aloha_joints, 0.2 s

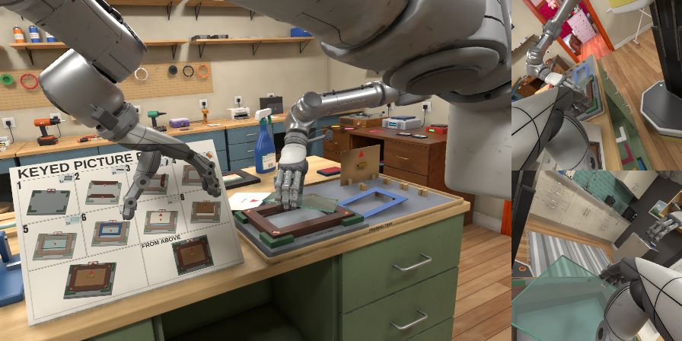R joints 66 42 -71 103 113 -59 -59, 524 -12 948, -7 11 -99, -49 86 13, 104, tips 8 -19 128, 25 120 130, 7 118 134, -11 121 127. L joints 72 100 -79 124 133 -57 -69, 447 365 1068, 0 0 -100, 5 100 0, 104, tips 7 24 126, 25 -126 126, 7 -127 126, -11 -127 123. Torso joints 797. Base. Camera -61 605 1266, 74 -61 -26, -65 -76 -7
[1.262, 1.741, -1.374, 2.157, 2.327, -0.990, -1.209, 1.00, 0.007, 0.024, 0.126, 0.025, -0.126, 0.126, 0.007, -0.127, 0.126, -0.011, -0.127, 0.123, 1.153, 0.741, -1.233, 1.796, 1.971, -1.027, -1.037, 1.00, 0.008, -0.019, 0.128, 0.025, 0.120, 0.130, 0.007, 0.118, 0.134, -0.011, 0.121, 0.127, 0.797, 0.000, 0.000, 0.000]

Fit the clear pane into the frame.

[1.262, 1.741, -1.374, 2.157, 2.328, -0.990, -1.209, 1.00, 0.007, 0.025, 0.126, 0.025, -0.126, 0.126, 0.007, -0.127, 0.126, -0.011, -0.128, 0.122, 1.154, 0.705, -1.205, 1.740, 2.005, -1.129, -1.212, 1.00, 0.006, -0.001, 0.132, 0.025, 0.110, 0.134, 0.006, 0.107, 0.136, -0.011, 0.116, 0.129, 0.797, 0.000, 0.000, 0.000]
